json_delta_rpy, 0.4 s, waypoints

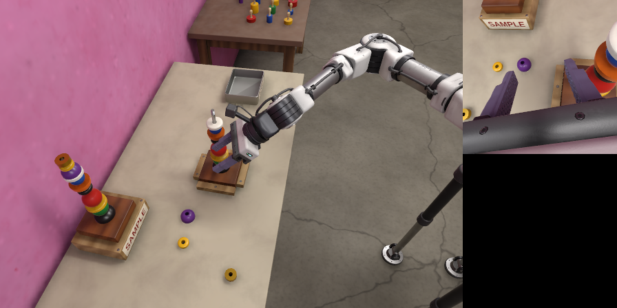R 855 54 929, 73 21 -65, 27 -96 0, 63. Base. Camera 665 562 1612, 18 -60 -78, -98 -20 -7

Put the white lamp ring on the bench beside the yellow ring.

{"arm": {"position": {"x": -25.3, "y": -77.5, "z": 79.9}, "rotation": {"roll": 0.1, "pitch": -0.1, "yaw": -5.5}}, "base": {"forward": -0.2, "left": -0.2, "turn_left": 0.0}}
